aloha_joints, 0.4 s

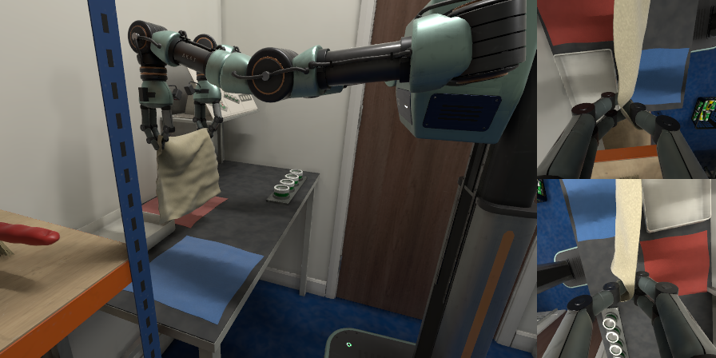R joints 71 -19 38 5 -111 31, 650 -10 1045, -8 17 -98, 98 -19 -11, 0, tips 0 -5 144, 12 1 146, -12 0 147. L joints 75 -8 33 -4 -109 -6, 691 165 1046, -3 4 -100, -98 21 3, 0, tips 0 1 145, 12 -5 147, -12 -1 145. Torso joints 721. Base. Camera 237 770 1216, 26 -90 -34, -96 -28 3
[1.307, -0.137, 0.568, -0.078, -1.904, -0.105, 0.00, 0.000, 0.001, 0.145, 0.012, -0.005, 0.147, -0.012, -0.001, 0.145, 1.243, -0.323, 0.655, 0.090, -1.929, 0.538, 0.00, 0.000, -0.005, 0.144, 0.012, 0.001, 0.146, -0.012, 0.000, 0.147, 0.721, 0.000, 0.000, 0.000]

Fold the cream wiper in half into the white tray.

[1.356, -0.137, 0.546, -0.072, -1.932, -0.104, 0.00, 0.000, -0.027, 0.125, 0.012, 0.020, 0.133, -0.012, 0.020, 0.133, 1.293, -0.322, 0.637, 0.109, -1.959, 0.551, 0.00, 0.000, 0.022, 0.127, 0.012, -0.022, 0.132, -0.012, -0.023, 0.132, 0.696, 0.000, 0.000, 0.000]
